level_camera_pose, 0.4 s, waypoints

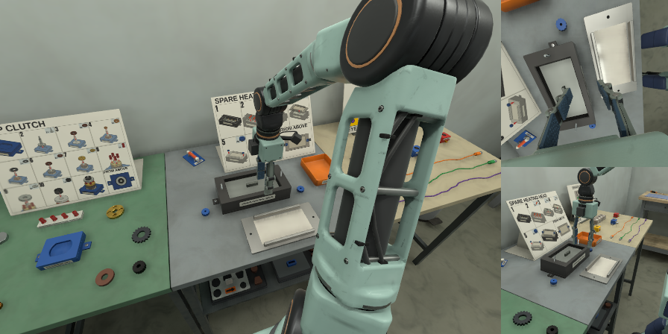R 45 529 516, -1 100 -1, 30 0 -95, 60. Base. Camera 650, 0 67 74, 100 0 0
R511632379499600499530500405060 B500500500

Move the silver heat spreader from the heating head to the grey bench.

R502636392498600499530500405026
